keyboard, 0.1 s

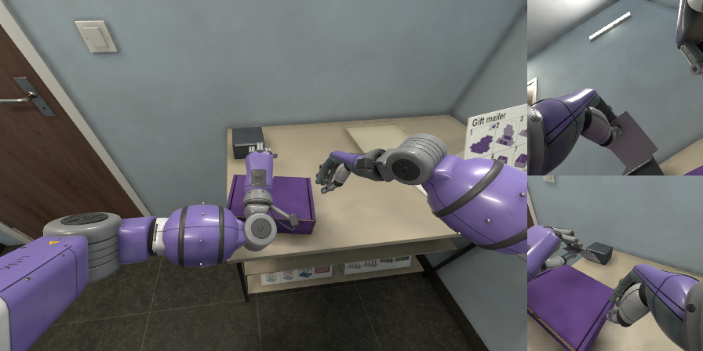R 156 403 360, -38 92 -3, -14 -2 99, 14, tips 15 32 125, 21 61 125, 4 61 126, -12 62 122. L 1 369 435, 0 38 93, 0 93 -38, 0, tips 16 -46 122, 21 -55 125, 5 -54 125, -11 -47 119. Base. Camera 1357, 0 72 70, 100 0 0

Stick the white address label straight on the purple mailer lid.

R> a5 r3 w4 i1 q3 l2 x1 L> d8 s21 e1
